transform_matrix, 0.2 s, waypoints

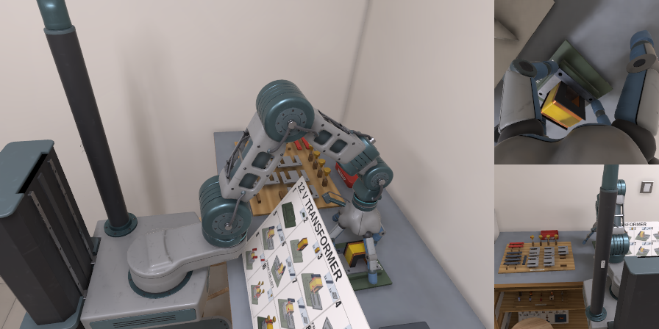R 577 24 41, 1 -5 -100, 100 4 1, 93, tips 0 -56 158, 113 0 147, 0 57 158, -112 0 147. Base. Camera 183 -508 764, 13 79 -60, 99 -15 2
matrix: -0.038 0.999 0.007 0.577 0.998 0.038 -0.052 0.024 -0.053 0.005 -0.999 0.041; gripper: 0.093; thumb: 0.000 -0.056 0.158; index: 0.113 0.000 0.147; middle: 0.000 0.057 0.158; ring: -0.112 0.000 0.147
base: 0.000 0.000 0.000

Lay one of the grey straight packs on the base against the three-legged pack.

gripper: 0.099; thumb: 0.000 -0.060 0.158; index: 0.112 0.000 0.147; middle: 0.000 0.061 0.158
